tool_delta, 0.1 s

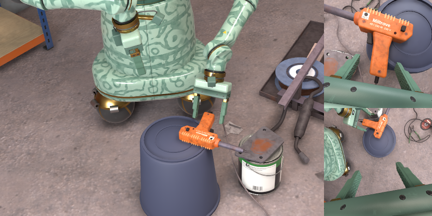R -132 839 1220, 13 98 12, 16 10 -98, 80. L 56 1145 1318, -19 89 -42, -91 0 41, 80. Camera 1443, -5 64 77, 100 8 0

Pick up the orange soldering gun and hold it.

R500500500 L500500513500500500500
